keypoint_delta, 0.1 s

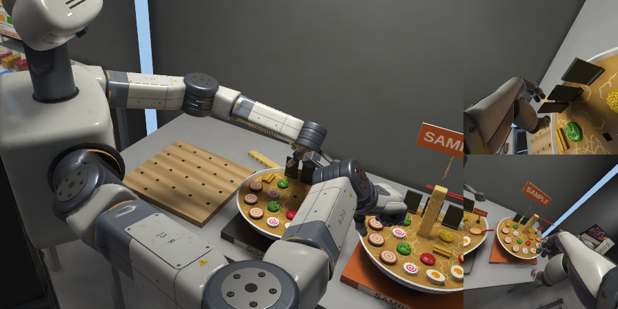R 308 577 614, 18 98 11, 85 -21 49, 35, tips 15 22 125, 24 71 125, 7 71 125, -10 40 66, -22 39 60. L 221 731 1062, -38 87 33, -56 7 -83, 38, tips 14 -20 124, 24 -73 125, 6 -73 125, -10 -40 66, -21 -39 59. Base. Camera 888, 2 56 83, 100 -3 0

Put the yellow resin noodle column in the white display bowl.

R500500500496501498503499502t500500500i500499500m500500500r500500500l500500500 L487473527509503500505505492t500500500i500500500m500499500r500500500l500500500 B500500500
